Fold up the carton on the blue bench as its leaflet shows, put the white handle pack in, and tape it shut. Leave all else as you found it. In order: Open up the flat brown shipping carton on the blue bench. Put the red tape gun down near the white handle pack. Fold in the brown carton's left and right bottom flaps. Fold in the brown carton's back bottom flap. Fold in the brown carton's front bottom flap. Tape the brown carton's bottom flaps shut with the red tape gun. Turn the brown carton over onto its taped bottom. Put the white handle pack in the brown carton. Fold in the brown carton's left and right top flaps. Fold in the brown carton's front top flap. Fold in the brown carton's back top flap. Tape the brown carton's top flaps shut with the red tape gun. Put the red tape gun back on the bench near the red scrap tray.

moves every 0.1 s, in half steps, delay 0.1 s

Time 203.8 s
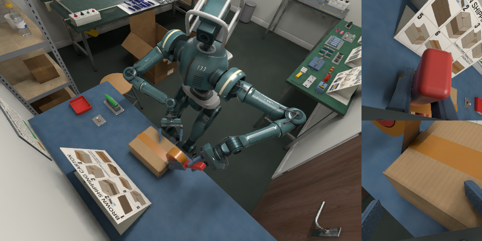C555 R511727374504562422400496492110e446686458 L532693323423557473438441551022e643647367

L523448477497498497500
L499440498495500496500
L487434509495500496500
L485434510495500495500
L485434510495500495500
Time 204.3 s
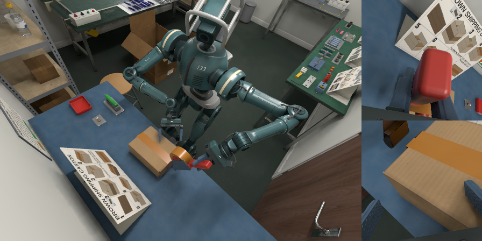C555 R511727374504562422400496492110e446686458 L535680320425559470435445553022e644644369

L480438513495500496500
L458458532493500494500
L433476552493500490500
L420486561493500490500
L418488562492500491500e381560422
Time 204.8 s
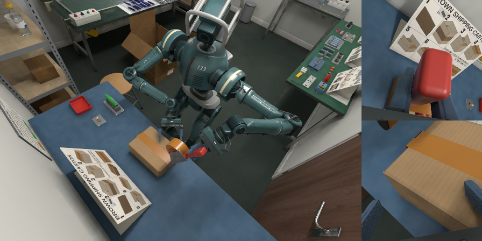C555 R511727374504562422400496492110e446686458 L527667328431564466431455557022e636652359

L418488562491500489500e362546430
L419488564491500489500e356526443
L419490566491502489500
L419492564491502489500
L420494563493502490500
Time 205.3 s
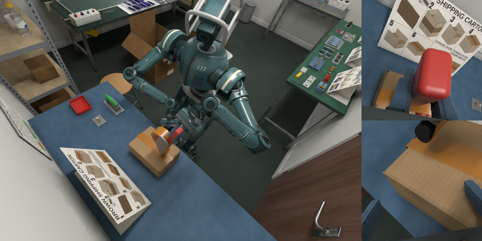C555 R511727374504562422400496492110e446686458 L505664345439567458426470560022e599663342

L421496565493500490500
L421496565491500487500e376448511
L419496566491502487500e395422518
L419496564491502489500e404408531
L421498565491502489500e411404541
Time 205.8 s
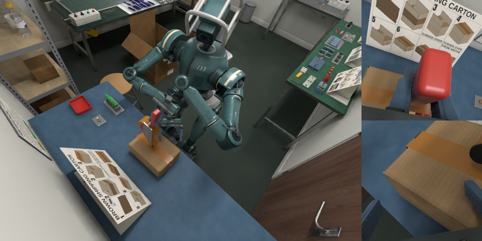C555 R511727374504562422400496492110e446686458 L484663362448570451423486563022e565653342

L422500563491500487500e409412555
L422500561491500487500e409432564
L422502563491502487500e410444574
L422504563491502489500e415458580
L425512560492502491500
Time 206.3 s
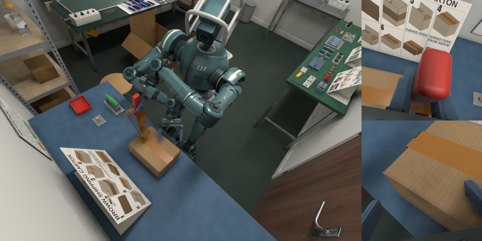C555 R511727374504562422400496492110e446686458 L463663379457571444422502563022e540632357

L430522555496502493500
L433528552496500493500
L436534548496500493500
L460556530
L488578507
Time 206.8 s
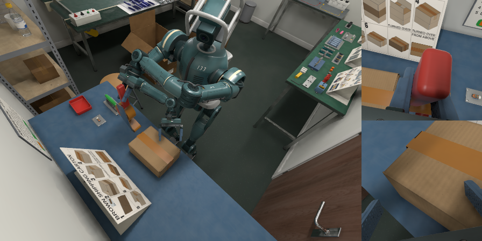C555 R511727374504562422400496492110e446686458 L445669394462570439423513562022e522632378

L504592493
L504586493
L501552498
L500518500
hold
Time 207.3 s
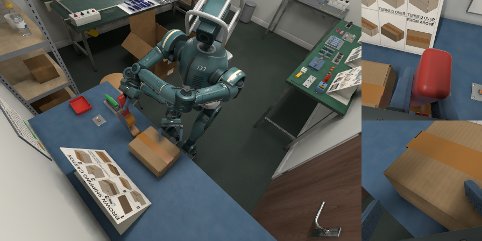C555 R511727374504562422400496492110e446686458 L444688395462570439423513563022e519642377

hold
L511502491497502497500
L521504483495502495500
L526504480494502492500
L524504482496502493500
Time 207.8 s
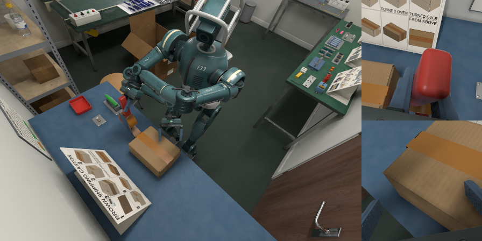C555 R511727374504562422400496492110e446686458 L446689394463570438424516563022e520641376

L516504486496500493500
hold
hold
hold
L506488493
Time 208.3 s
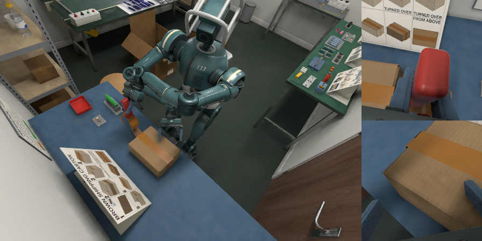C555 R511727374504562422400496492110e446686458 L448689392462570439425515564023e522641373

L506474493
L506464493
L504466493
L504468493
L504470493
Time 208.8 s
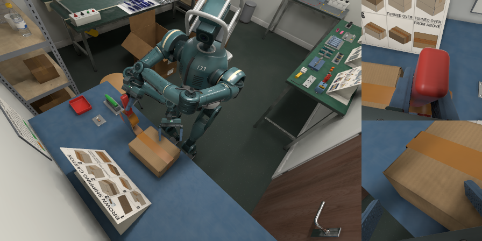C555 R511727374504562422400496492110e446686458 L449683392463570439425516564023e523638373

L507472491495500496500
L509474490496500499500
L510476488498498499500
L510478488500498500500
L509480490502500501500
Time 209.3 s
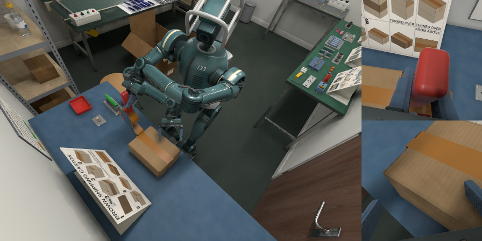C555 R511727374504562422400496492110e446686458 L450676391462570439424515564023e525635372

L510482488503500503500
L515486485505500505500
L519490483506500508500
L517500484505500505500
L512510487503500505500
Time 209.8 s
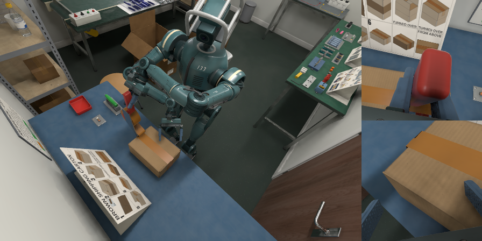C555 R511727374504562422400496492110e446686458 L454672388459570442424509565022e529633367

L509514490503500503500
L509512490505500504500
L505512495
hold
hold
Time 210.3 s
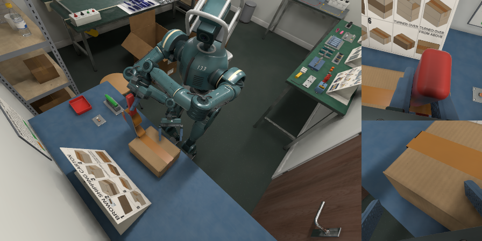C555 R511727374504562422400496492110e446686458 L456673386457570443424506565022e533635363

hold
L510512488504500501500
L520510481506500502500
L524510476506500502500
L524510476505500504500
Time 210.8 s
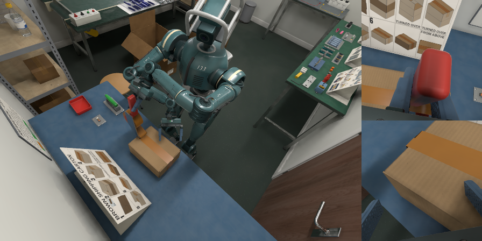C555 R511727374504562422400496492110e446686458 L459673384456570444424504565022e535635361

L526510474505498504500
L529510471507498504500
L532510469507500504500
L532510469505500504500
L532512469505500504500
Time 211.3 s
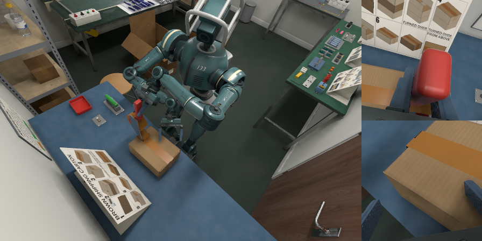C555 R511727374504562422400496492110e446686458 L467672377452570447424497565022e544636353

L532512468505500504500
L541512460507500504500e563510468
L550512454509500507500e578514466
L556512449509500507500e586520468
L556514449507500506500e589522473
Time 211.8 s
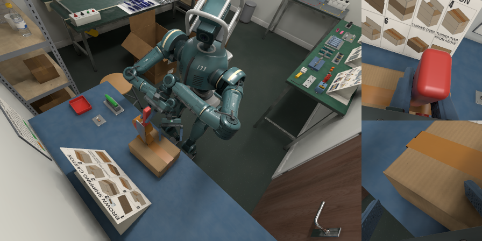C555 R511727374504562422400496492110e446686458 L477672368447569451425488564022e560638345

L554514449507500504500e591518480
L554516449507500504500
L556516449507498504500
L556516449507498504500
L556518449507500504500
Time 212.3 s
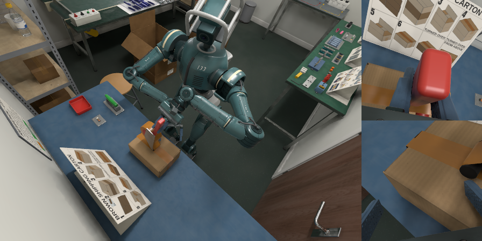C555 R511727374504562422400496492110e446686458 L492672356441568456426477563022e585644341

L556518449507500504500
L556520449507500506500
L554522449509500507500
L556524449510500507500
L556526447510500509500
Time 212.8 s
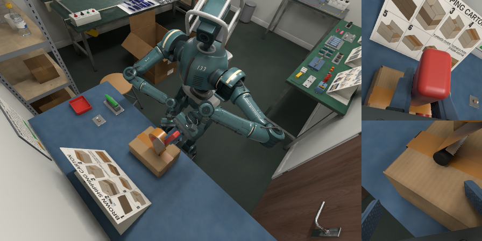C555 R511727374504562422400496492110e446686458 L506674344433565463430462560022e612650345

L556528447508500509500
L554528449509500507500
L554530449509500507500
L553530451509498507500
L550532454509498507500
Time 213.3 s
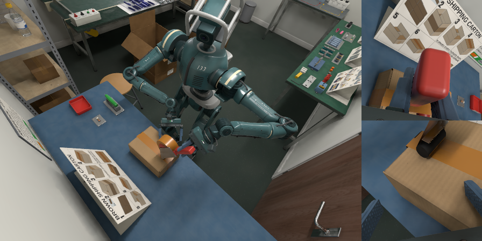C555 R511727374504562422400496492110e446686458 L520678332424558471437445554022e634654358

L546534457509500507500
L543536458510502507500
L543536460510500507500
L542536462509500507500
Re501506504 L544536461510500509500e515510519
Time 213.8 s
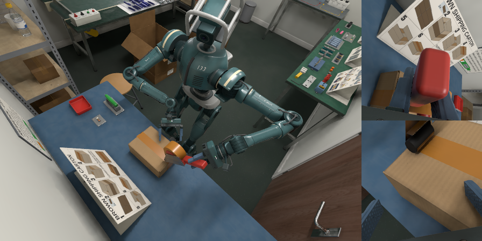C555 R511727374504562422400496492110e446686458 L531683322416550478446430546022e644653367

L545538459513500512500e512514518
L547538457515500515500e505516512
L547538457516500517500e504520509
L543536460517498519500e499518502
L532536468520498524500
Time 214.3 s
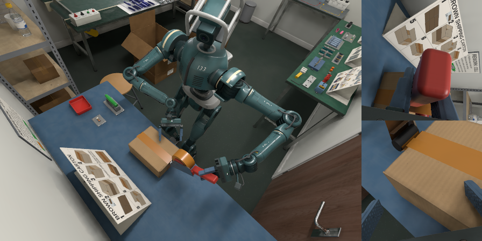C555 R511727374504562422400496492110e446686458 L543692312409539485458416536022e647657371

L524546476519498522500
L518552480517498519500
L517550484516500517500
L507534491511500513500
L496518501508498509500e488492482
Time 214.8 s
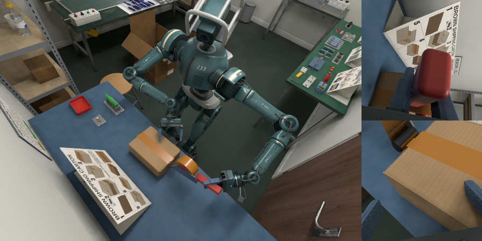C555 R511727374504562422400496492110e446686458 L550704307404524489474406522022e644660368

L489510509e491490487
L489510509505500504500
L493502504
L493500504
L495498505
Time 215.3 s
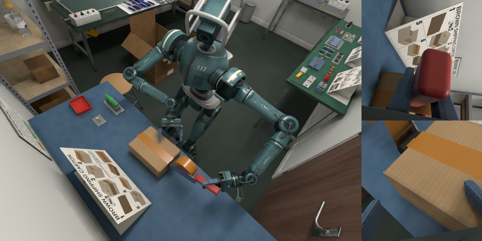C555 R511727374504562422400496492110e446686458 L548707308403523488475406521022e642658365

hold
L495496505
L493496504506502508500
L492496506
L492496506
L491500508
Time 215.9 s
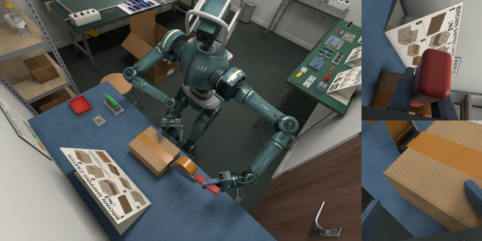C555 R511727374504562422400496492110e446686458 L548707308403523488475405521022e642658365

L492508506
L492512506
L492514506509502507500
L492514506
L492514506
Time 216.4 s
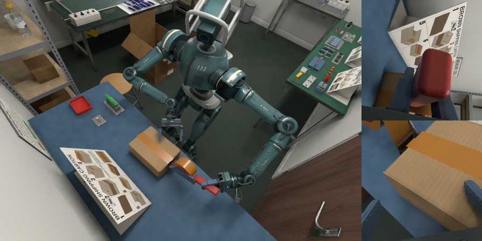C555 R511727374504562422400496492110e446686458 L548711308403523488475405521022e640658364

L492514506
L492514506
L492514506
hold
hold
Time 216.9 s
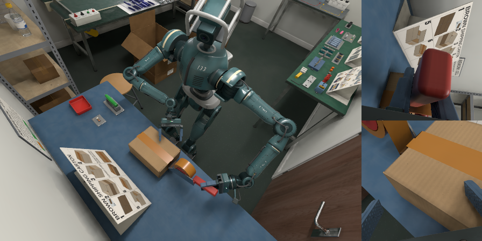C555 R511727374504562422400496492110e446686458 L548716308403523488475405520022e638657361

hold
Re498496499 L481474515497502497500
L473452523489502487500
L470440527487502482500
L470442527487502482500
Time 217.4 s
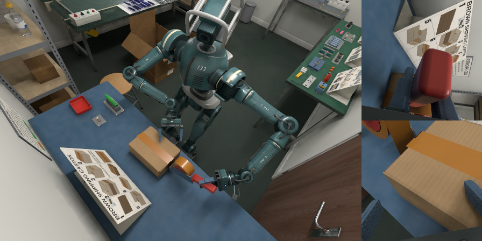C555 R511727374504562422400496492110e446685458 L545710310406531486466410528023e641658365

L468448526485502481500
L468450526485500481500
L468454526485500481500
Re501508504 L468456524484500483500e495468495
L466460526484500483500e490468491
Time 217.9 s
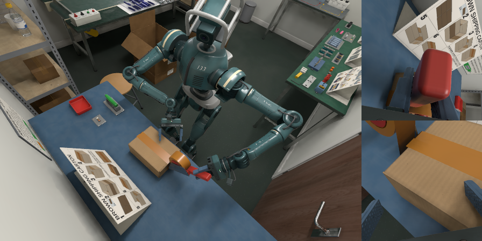C555 R511727374504562422400496492110e446685458 L537699317415549480448427543022e645653369

L463466527483500481500e487478488
L469470522485500485500e487488488
L482484512
hold
hold
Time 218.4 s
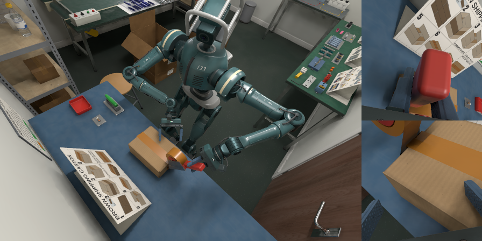C555 R511727374504562422400496492110e446685458 L532692322423557473438441552022e642648366

hold
R501490502 L516486488501500502500
R501458502 L531468478498500499500
R501434496 L516448482492500491500
R502436499e491460489 L485434496487500486500
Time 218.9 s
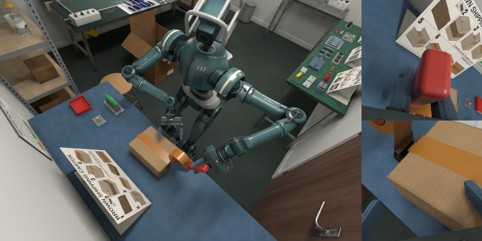C555 R511722374505564423400499492110e445683457 L535688319423558473437443553022e644647368

R500444500e493460490 L466430503486500484500
R500450500 L466428503485500485500
R500452500 L468428501485498485500
R500456500 L471432500485498485500
R500472500 L479456500
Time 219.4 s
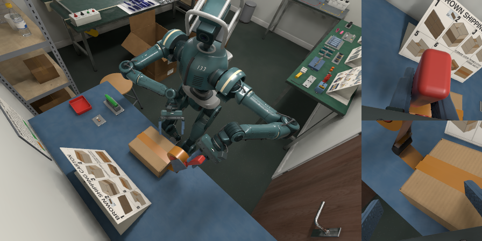C555 R511707374506564424400500492110e443673455 L528670319435566463429463560022e636652359

hold
L502498501499500502500
hold
hold
B501499494
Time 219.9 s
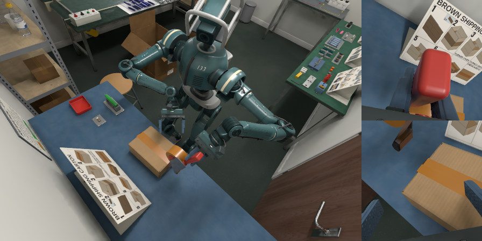C555 R511705374506564424400500492110e443672455 L526666319436567461428466561022e631655355

B503496485
R498500499 L498498501 B505493473
B508491463
B509489453
B511487444
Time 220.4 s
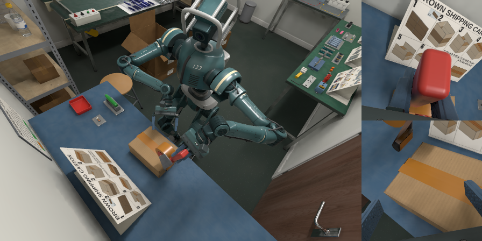C555 R499705379499564423400500501110e439672463 L509667322433567467434466567022e619655350

B512484436
B513483430
B514482425
B515481422
B515480421
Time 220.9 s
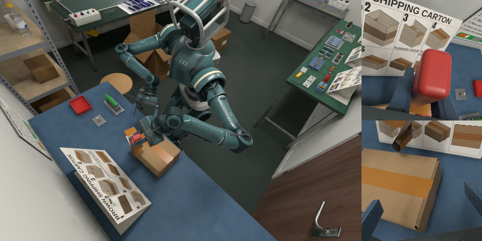C555 R467705397480564426403500526110e431672492 L463667340427567485453466581022e579655340

B515480420
B514480421
B514481424
B513483429
B512484435
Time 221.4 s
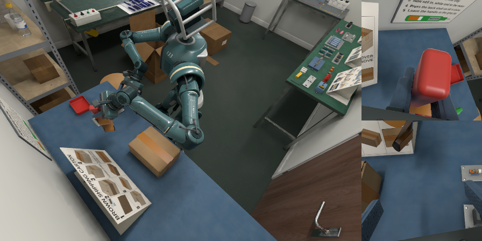C555 R438705428460564435415500553110e431672530 L418667375426567507478466592022e528655341

B511486442
B510488450
B508491460
B506493471
B503496482
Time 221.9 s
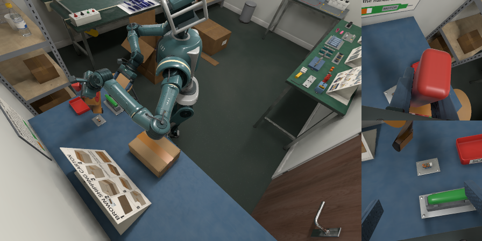C555 R424705452448564443426500568110e437672555 L394667403428567521496466594022e494655350

hold
hold
hold
hold
hold
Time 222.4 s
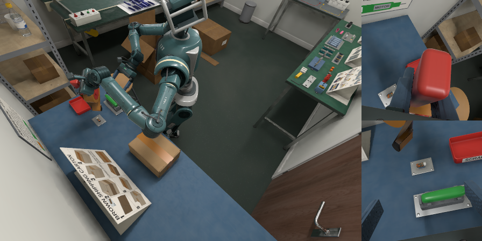C555 R424705454447564445428500569110e439672558 L393667406429567522498466594022e489655352

hold
hold
L492514498517490492500
L485530496533480486500
L481538493538476484500
L482536491538476484500
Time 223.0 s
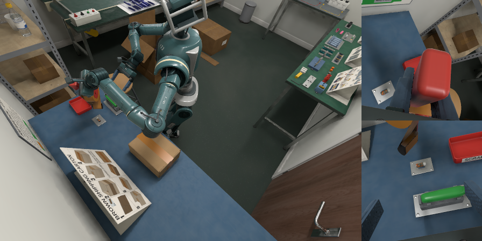C555 R424705454447564445428500569110e439672559 L391670406430567525489456589022e489655352

L481534493538474482500
L481536495537474481500
L481536495537474481500
L481534493537474481500
L481534493537472481500
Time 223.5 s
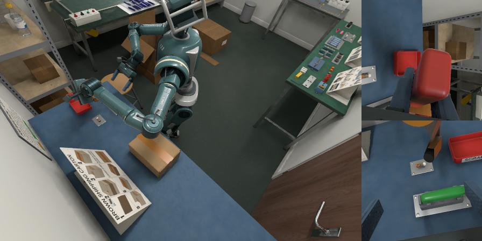C555 R423705454447564445428500569110e439672559 L385680404435569532461434564022e487658353

L481536493535472481500
L481536493535472481500
L481534493535472481500
L481532493534472483500
L481534495534472483500
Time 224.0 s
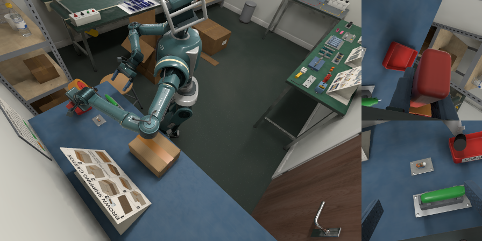C555 R424705454447564445428500569110e439672559 L380690402438570536436429529022e483661354

L481536495535472481500
L481536493533472480500
L481534493533470480500
L479532492532470482500
L479532492532470482500
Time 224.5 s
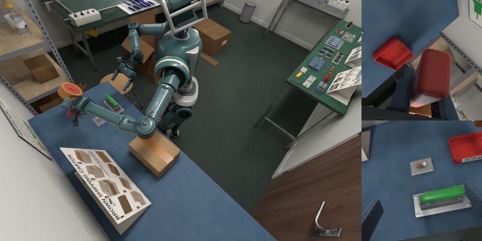C555 R424705454447564445428500569110e439672559 L375701400441570539421440489022e479666356

L481534493532468482500
L481534493530468482500
L481534493530470482500
L479534492530468482500
L479534492530468483500
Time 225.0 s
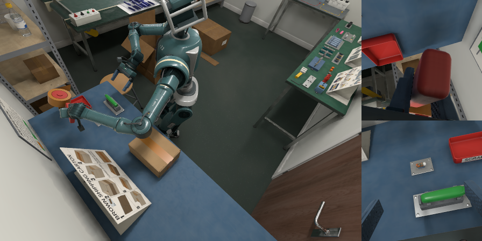C555 R424705454447564445428500569110e439672559 L369711397442571541421463451022e474670358

L479534492530468483500
L479534492530466483500
L479534492528466483500
L479536492525468486500
L483546493517482492500
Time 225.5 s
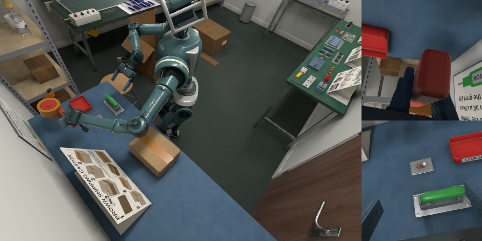C555 R424705454447564445428500569110e439672559 L363721395442571539438493422022e469675362

L487560494
L493568496501500502500
L496568499
L500568500
L500564500
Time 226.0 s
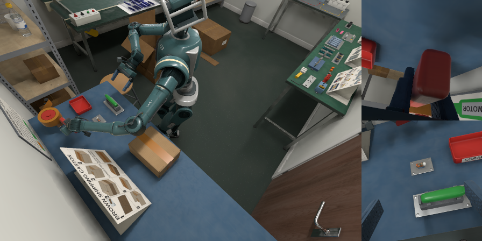C555 R423705454447564445428500569110e439672559 L360738394442572539445501417022e465683368

L501552498
L500536500
L500526500
L500524500
L500516500
